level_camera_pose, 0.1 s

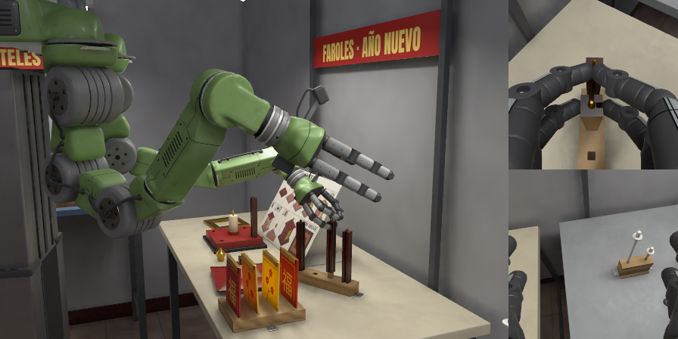R 167 139 754, 86 50 13, 15 -1 -99, 126, tips 18 -74 147, 18 74 147, -18 74 147, -18 -74 147. L 222 372 1325, 60 64 -48, -62 0 -78, 0, tips 18 5 146, 18 -8 146, -18 -17 147, -18 15 147. Base. Camera 576, 0 17 99, 100 2 0
R542535439586550513515499401126t500500500i500500500m500500500r500500500 L555593581560564452438500422000t500500500i500500500m500500500r500500500 B500500500

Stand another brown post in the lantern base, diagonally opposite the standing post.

L556589581t500498499i500504499m500505498r500495498
